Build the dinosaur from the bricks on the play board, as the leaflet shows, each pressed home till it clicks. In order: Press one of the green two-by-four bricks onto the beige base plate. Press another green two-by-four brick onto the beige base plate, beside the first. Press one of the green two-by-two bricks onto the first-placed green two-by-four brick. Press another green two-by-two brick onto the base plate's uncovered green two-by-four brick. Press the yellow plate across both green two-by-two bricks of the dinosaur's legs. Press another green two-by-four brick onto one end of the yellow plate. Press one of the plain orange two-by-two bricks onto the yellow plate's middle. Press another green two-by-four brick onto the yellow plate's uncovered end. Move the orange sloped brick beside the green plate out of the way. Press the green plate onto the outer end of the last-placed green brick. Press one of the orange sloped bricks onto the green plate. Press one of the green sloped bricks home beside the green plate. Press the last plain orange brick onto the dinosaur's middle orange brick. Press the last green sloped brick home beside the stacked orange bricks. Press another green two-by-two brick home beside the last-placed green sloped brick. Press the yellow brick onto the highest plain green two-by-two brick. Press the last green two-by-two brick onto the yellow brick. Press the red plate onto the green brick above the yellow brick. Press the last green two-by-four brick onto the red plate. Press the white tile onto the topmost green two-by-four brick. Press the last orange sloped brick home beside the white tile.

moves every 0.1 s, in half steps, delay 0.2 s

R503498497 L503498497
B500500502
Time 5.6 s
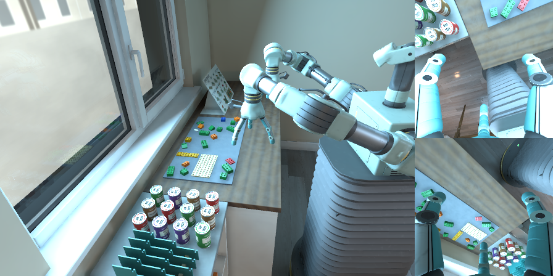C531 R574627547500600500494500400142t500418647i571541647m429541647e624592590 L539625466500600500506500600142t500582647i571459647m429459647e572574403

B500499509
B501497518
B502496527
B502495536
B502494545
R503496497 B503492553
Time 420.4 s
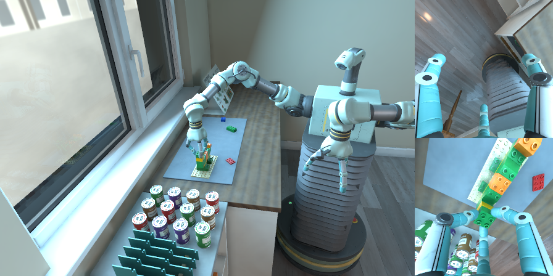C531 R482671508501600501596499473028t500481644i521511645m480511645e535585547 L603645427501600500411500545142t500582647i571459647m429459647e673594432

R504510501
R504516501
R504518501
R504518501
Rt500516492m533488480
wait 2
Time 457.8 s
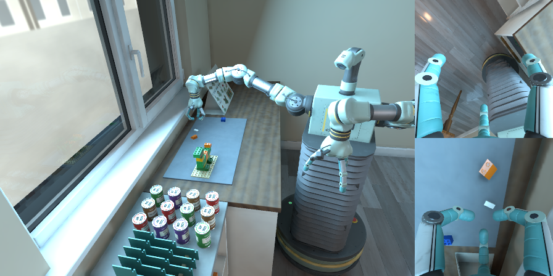C531 R475682620501600499423501564036t500474633i522513633m477513633e545608611 L603645427501600500411500545142t500582647i571459647m429459647e673594432

R486536507e486576507
R489522504e491568508
R493512502502502501500e492546504
Re496522499
hold
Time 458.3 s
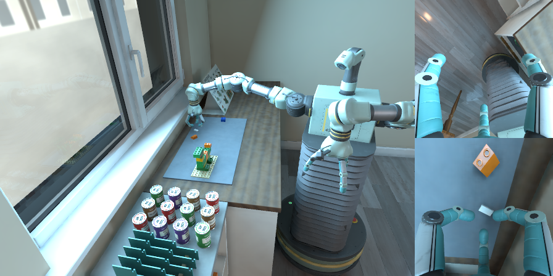C531 R473693622500600499420500561036t500474633i522513633m477513633e542621614 L603645427501600500411500545142t500582647i571459647m429459647e673594432

hold
hold
hold
R504510498498500499500
R505524497
R505538497
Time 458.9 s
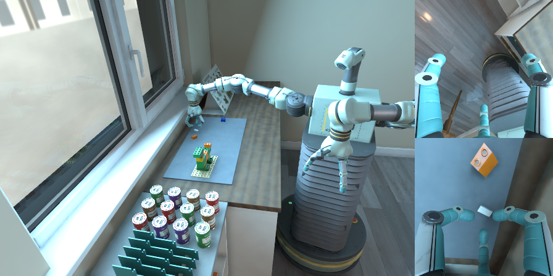C531 R473693622500600500421500561036t500474633i522513633m477513633e542623614 L603645427501600500411500545142t500582647i571459647m429459647e673594432

R504544498
R503538500
R503528500
R503516500
hold
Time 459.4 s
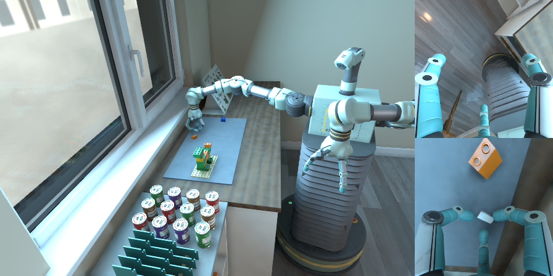C531 R473700622500600499421501561036t500474633i522513633m477513633e542626614 L603645427501600500411500545142t500582647i571459647m429459647e673594432

hold
Rt500505500i496498500m504498500
Rt500512500i490495500m510494500
Rt500503499i497498498m503499499
Rt500501500i497498499m502499500
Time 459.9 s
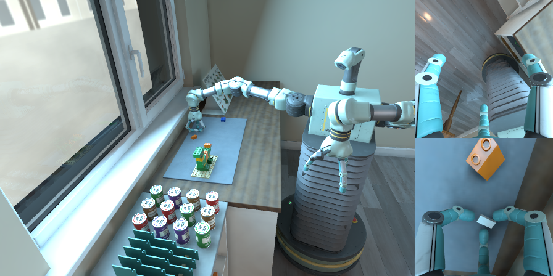C531 R473702622500600499421501561034t500475633i522512633m478512633e541627613 L603645427501600500411500545142t500582647i571459647m429459647e673594432

Rt500502500i496498500m504498500
Rt500503501i496498501m504498501
Rt500504500m504498500
Rt500501499i497499498m503498498
Rt500503497i494497495m506497495
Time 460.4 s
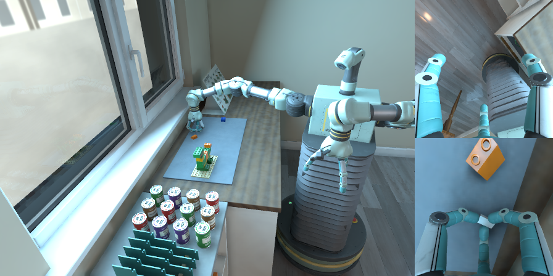C531 R473702621500600499421501561018t500483633i514508633m485509633e541627613 L603645427501600500411500545142t500582647i571459647m429459647e673594432

Rt500505496i491495493m509495493
hold
hold
R506478499m510497494
R508456499500502500500t500502499i490497494
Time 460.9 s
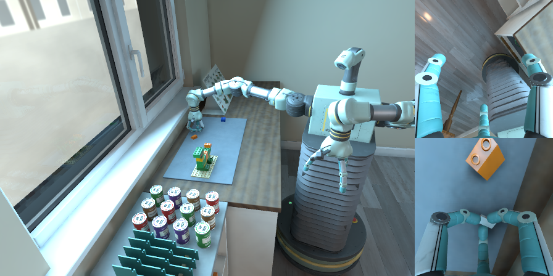C531 R473702622500600499421501561015t500485631i514507632m485507632e541627613 L603645427501600500411500545142t500582647i571459647m429459647e673594432

R514412499500506500500
R521374494500512500500e525440513
R524340486500522500500i490498494e526422509
R524324468500534500500m510498494e527412499
R515324435500552500500m511498494e514410480
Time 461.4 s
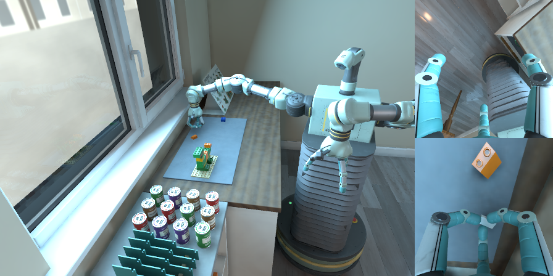C531 R474693621500600499422501563015t500486631i514506632m485507632e544622615 L603645427501600500411500545142t500582647i571459647m429459647e673594432

R504336397500568500500e498416462
R497372361500586500500e484436453
R494412337500598500500
R495452323500608500500
R499476318500612500500m511498493
